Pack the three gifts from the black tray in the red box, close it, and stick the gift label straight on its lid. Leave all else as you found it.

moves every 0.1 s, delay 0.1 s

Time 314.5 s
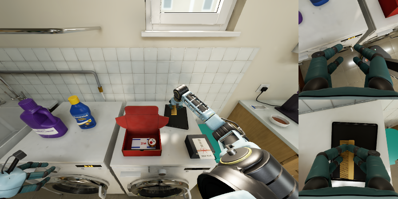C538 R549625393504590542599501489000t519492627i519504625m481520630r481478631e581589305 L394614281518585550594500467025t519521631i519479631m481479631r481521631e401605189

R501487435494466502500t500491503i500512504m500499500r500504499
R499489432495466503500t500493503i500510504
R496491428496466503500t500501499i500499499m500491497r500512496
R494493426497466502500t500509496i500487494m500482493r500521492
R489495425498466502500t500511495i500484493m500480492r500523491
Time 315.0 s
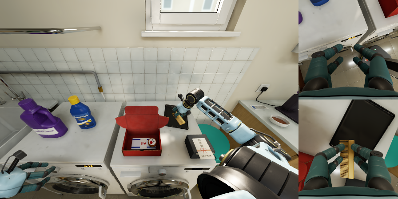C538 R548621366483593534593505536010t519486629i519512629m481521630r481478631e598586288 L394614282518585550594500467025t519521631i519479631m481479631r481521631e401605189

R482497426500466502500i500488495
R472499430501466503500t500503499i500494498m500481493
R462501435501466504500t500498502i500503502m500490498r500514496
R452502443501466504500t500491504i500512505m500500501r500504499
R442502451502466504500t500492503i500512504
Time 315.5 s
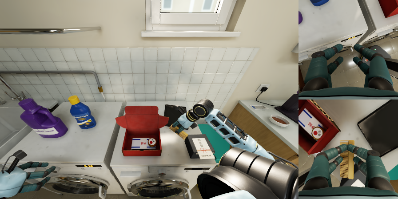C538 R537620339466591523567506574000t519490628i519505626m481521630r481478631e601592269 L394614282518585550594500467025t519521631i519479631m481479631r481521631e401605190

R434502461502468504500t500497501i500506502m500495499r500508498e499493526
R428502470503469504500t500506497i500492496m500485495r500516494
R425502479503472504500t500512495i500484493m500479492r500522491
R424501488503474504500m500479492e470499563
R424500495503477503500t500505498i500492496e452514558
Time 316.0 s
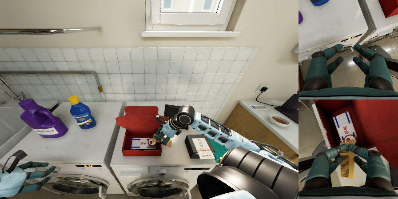C538 R509622325456589509529505595000t519492627i519505626m481521630r481479631e599590280 L394614282517585550594500467025t519521631i519479631m481479631r481521631e401605190

R423499502504479503500t500501500i500498499m500484494r500518493e437526549
R427498505504481502500t500494502i500508503m500494498r500508497
R436498507504485502500t500491503i500512504m500499500r500503499
R453497506503489501500t500493503i500510504r500504499
R473498503t500501500i500499500m500490498r500512497
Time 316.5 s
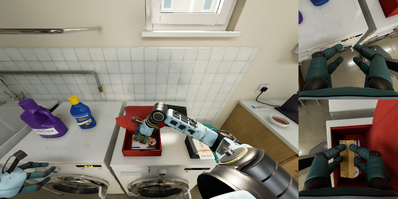C538 R481622326452588501503501600009t519486629i519511628m481522630r481478631e577598300 L394614282517585550594500467025t519521631i519479631m481479631r481521631e401605189

Rt500509496i500487494m500481493r500520492
R497499499501499501500t500511495i500484492m500479492r500522491
Ri500488494
Rt500503499i500494498
R501500500t500498502i500503502m500489497r500513496
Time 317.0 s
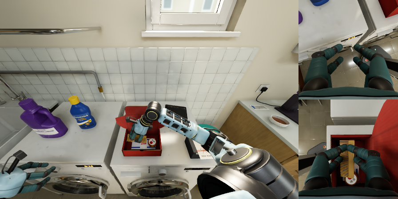C538 R476622327452588500499499600000t519492627i519504625m481521630r481478631e570599303 L394614282517585550594500467025t519521631i519479631m481479631r481521631e401605189

R501507502t500491504i500512505m500499500r500504499
R502517505t500492503
R502527506t500498500i500504501m500493498r500509497
R503533507t500507497i500491496m500484495r500518494
R502533505t500511495i500484492m500479492r500522491
R502531503i500487494
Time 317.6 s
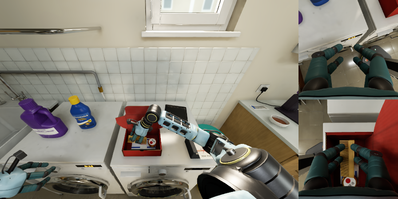C538 R476629329452588500499500600008t519487629i519511628m481522630r481478631e571600301 L394614282518585550594500467025t519521631i519479631m481479631r481521631e401605189

R501525501t500504498
R501520500t500499500i500500501m500486495r500516494
R501513499t500493503i500509504m500497499r500506498
Rt500492503i500511504m500499500r500504499
Rt500491503i500513504m500501500r500501499
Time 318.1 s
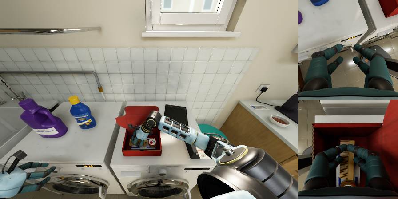C538 R477639330452588500499500600000t519490627i519506626m481521630r481478631e572602298 L394614282518585550594500467025t519521631i519479631m481479631r481521631e401605189

Rt500485502i500518503m500508501r500493500
Rt500480501i500523502m500514500r500485500
Rt500481501i500521501m500514501r500483501
Rm500510500r500484500
Rr500493500
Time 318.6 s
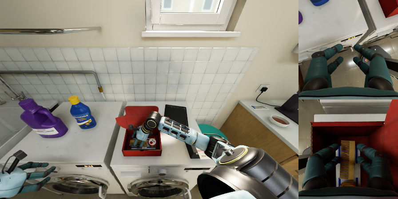C538 R477640330452588500499500600048t519467631i519531631m481533631r481468631e572603298 L394614282518585550594500467025t519521631i519479631m481479631r481521631e401605189

Rr500498500
hold
hold
R500498500 L501499499
R500493499e499494500 L501493499e500494502
R500484499e499485500 L501484499e500485502
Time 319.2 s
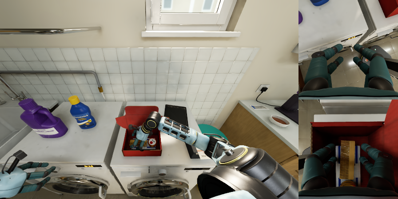C538 R477640330452588500499499600060t519462631i519538631m481538631r481462631e572603298 L394614282518585550594500467025t519521631i519479631m481479631r481521631e401605189

R501475499e500477500 L501475499e500477502
R501470499e500472501 L501470499e499472503
R501470499e500472501 L501469499e499472502
R500474499e499473500 L500474499e500473501
R500483500e499481499 L500483500e501480500
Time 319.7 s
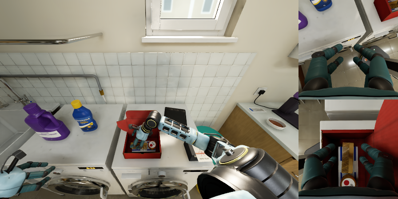C538 R477639330452587500499499600060t519462631i519538631m481538631r481462631e572603298 L394613282518585550594500467025t519521631i519479631m481479631r481521631e401606190

hold
R501498499
L501499499
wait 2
R501496497499495501500t500509500i500490500m500490500r500510500 L500498503500505500500
R502493494499491502500t500512500i500488500m500488500r500512500 L500498509500511499500
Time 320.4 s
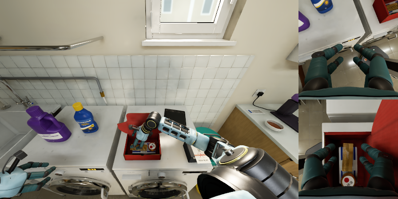C538 R477640330452587500499499600060t519462631i519538631m481538631r481462631e572603298 L394614282518585550594500467025t519521631i519479631m481479631r481521631e401605189

R503488489499485503500t500512500i500488500m500488500r500512500 L500497518501519499500
R504485486499481504500t500511500i500489500m500489500r500512500 L501496526502525499500
R504481482499478505500t500505499i500493499m500493499r500507499 L501494533502529499500
R505479479498477505500t500504500i500496500m500496500r500504500 L501493539502530499500
R505477477498477505500t500505498i500493498m500493498r500507498 L501492543502530498500
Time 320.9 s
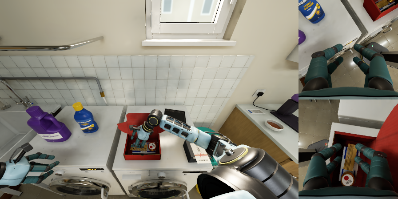C538 R478636326449585489480500598030t519477631i519523631m481523631r481477631e574601299 L394614289531584545583499444025t519521631i519479631m481479631r481521631e397602199

R505477477498478504500t500511497i500486496m500486496r500515496 L502492544502529498500
R504478479499481504500t500503499i500495499m500496499r500505499 L502492539502525499500
R504481481499485503500t500497501i500503501m500503501r500497501 L502493532502519500500
R503487487499490502500 L502495520502512500500
R502493492m500505502
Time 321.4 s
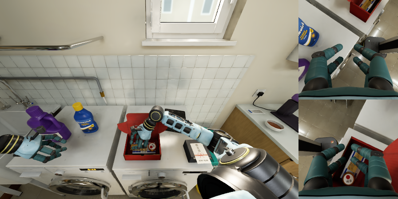C538 R479627316450582473453500588016t519483630i519515629m481515629r481485629e575598300 L395611305548582531555499417025t519521631i519479631m481479631r481521631e395593221

hold
hold
hold
hold
B500501497
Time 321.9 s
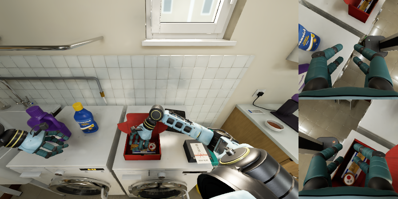C538 R479625315450582470449500586025t519479631i519520631m481520631r481480631e575598301 L395610308550582529551500414025t519521631i519479631m481479631r481521631e395591225

B498505487
B496510472
B495516457
B494520444
B493524435
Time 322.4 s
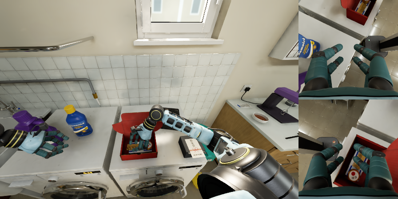C538 R479625315450581470449500586025t519479631i519520631m481521631r481480631e574598303 L395610308549582529551500414025t519521631i519479631m481479631r481521631e395591223

B492526428
B491528425
B491528425
B492526428
B493524434
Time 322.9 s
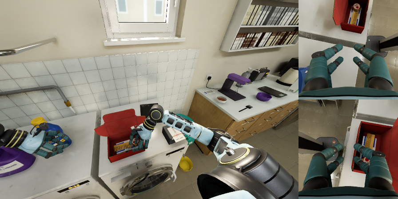C538 R479625315450582470449500586025t519479631i519520631m481521631r481480631e574598304 L395610308549582529551500414025t519521631i519479631m481479631r481521631e395591223

B494520444
B495516456
B496511470
B498506484
hold
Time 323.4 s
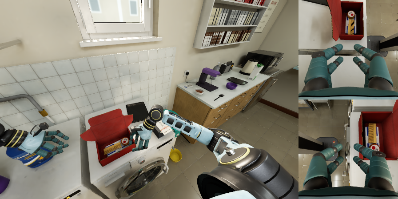C538 R479625315450582470449500586025t519479631i519520631m481521631r481480631e575598302 L395610308550582529551500414025t519521631i519479631m481479631r481521631e395591225

hold
R501496513 L502500505 B500500500
R500491526 L503499509
R500485542 L503499512
R500482553 L502499514
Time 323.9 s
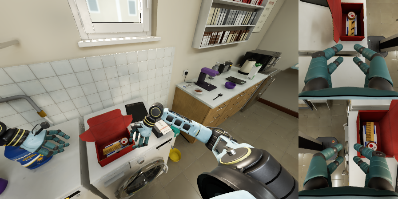C538 R479624320450582470449500586025t519479631i519520631m481521631r481480631e574597302 L395610310550582529551500414025t519521631i519479631m481479631r481521631e395591226

R499480561 L502499517
R499479564 L504499519
R497479564501501500500 L504499521
R496479564 L504499521
R491481563 L503499518
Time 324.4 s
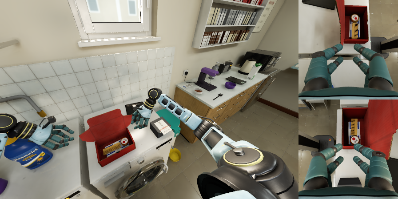C538 R479616345450581470449501586025t519479631i519520631m481521631r481480631e563592311 L397610317550582529551499414025t519521631i519479631m481479631r481521631e397587232

R486483561 L503499515
R482488551 L503499513
R481492538 L503500511
R486495522 L502499507
R492497510
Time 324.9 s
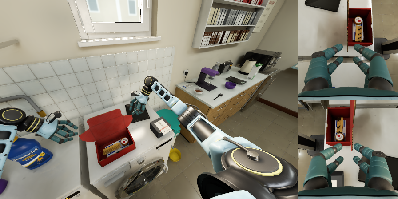C538 R473611366450581470449501586025t519479631i519520631m481521631r481480631e545581320 L398610324550582529551500414025t519521631i519479631m481479631r481521631e399583238

hold
L501499499
hold
hold
hold
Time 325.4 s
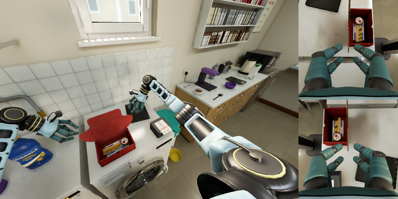C538 R472610368450582471449500586025t519479631i519520631m481521631r481480631e541578321 L398610325549582529551500414025t519521631i519479631m481479631r481521631e399583239

hold
hold
R501499497 L501498498
hold
hold
L501499498
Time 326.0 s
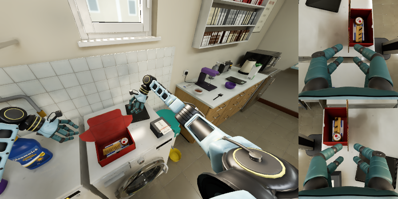C538 R472610368450582471449500586025t519479631i519520631m481521631r481480631e542578321 L398610325549582529551500414025t519521631i519479631m481479631r481521631e399583239

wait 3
R495508495 L505509501
R490517491500499499500 L510518504
R486523489 L514524506500501500500
R485524489 L515525507
R485523489 L515524507
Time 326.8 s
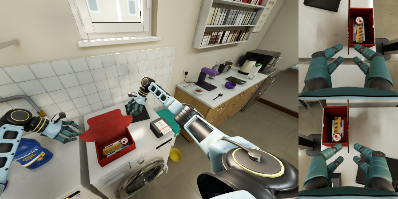C538 R469615366451582470449500586025t519479631i519520631m481521631r481480631e540580321 L400615326550582529551500414025t519521631i519479631m481479631r481521631e401584240

R487521490 L514522506
R491515492 L510515503
R496508495 L506508501
hold
Rt500504500i500496500m500495500r500504500 Lt500495500i500506500m500506500r500494500
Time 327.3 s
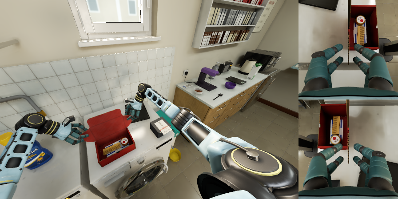C538 R464623364451582470449500586025t519479631i519520631m481521631r481480631e538583319 L405623328550582529550500414025t519521631i519479631m481479631r481521631e404587241

hold
Rt500504500m500495500 Lt500495500
Rt500504500i500496500m500495500r500504500 Lt500495500i500506500m500506500r500494500
Rt500504500i500496500m500495500r500504500 Lt500495500i500506500m500506500r500494500
Rt500504500m500495500r500504500 Lt500495500i500506500m500506500r500494500
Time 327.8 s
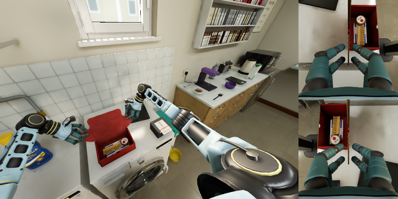C538 R464623363451582470449500586016t519484631i519517631m481515631r481484631e538583319 L405623329550582529550500414013t519515631i519485631m481485631r481515631e404587241

Rt500504500i500496500m500495500r500504500 Lt500495500i500506500m500506500r500494500
Rt500504500i500496500m500495500r500504500 Lt500495500i500506500m500506500r500494500
Rt500504500m500495500r500504500 Lt500495500i500505500m500505500r500494500
Rt500504501i500496501m500495500r500504501 Lt500499500i500502499m500502499r500497499
Rt500504501i500496501m500495500r500504501 Lt500494497i500512494m500512494r500488494
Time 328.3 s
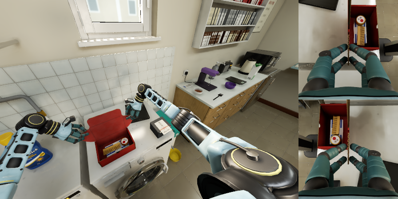C538 R464623363451582470449500586005t519490631i519511631m481509631r481489631e538583319 L405623329550582529550500414000t519508632i519492632m481492632r481508632e404587241

Rt500505500i500496500m500500499r500505500 Lt500488493i500521488m500521488r500479488
Rt500500499i500495499m500500499r500500499 Lt500484491i500526484m500526484r500474484
Rt500507496i500490495m500488494r500510495 Li500525485
Rt500513493i500481490m500477489r500518490 Lr500476485
Rt500518491i500475485m500472484r500525485
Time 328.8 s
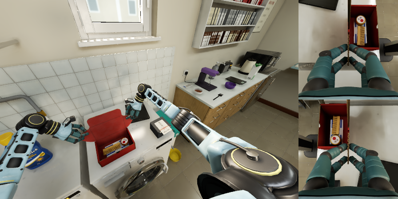C538 R464623363451582470449500586000t519492631i519508631m481508631r481492631e538583319 L405623329550582529550500414000t519507630i519494631m481493631r481507631e404587241

Ri500477486m500474485
Ri500477486
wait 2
R501499497500504500500 L501499497500496500500
R502499496499507500500 L502499496500493500500
R503499493499512500500 L504499493499488500500
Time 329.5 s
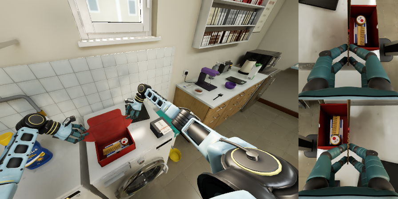C538 R464623363451582471449500586000t519494631i519507631m481506631r481492631e538583318 L405623329549582529551500414000t519507630i519494631m481493631r481506631e404587240

R504499492498516500500 L505499492499485499500
R504499491498519500500 L506499491499481498500
R504499490498521500500 L507499491499479498500
R504499489497522500500 L508499492499477497500
R503499488497523501500 L508499492499477497500
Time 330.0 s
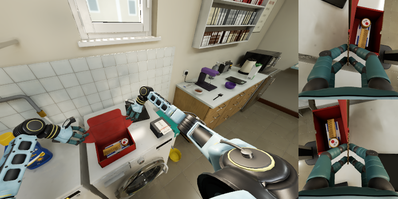C538 R465623361446582480469502595000t519494631i519507631m481506631r481493630e546589316 L407623326543582538568498427000t519507630i519494631m481493631r481506631e404594233

R503500488497524501500e523512489 L509500492500477497500
R502500487498523502500 L510501492500477497500
R502501486498523503500 L511501492502477497500
R501501486499523504500 L511501492503477497500
R500502486499523504500 L511502493504477497500
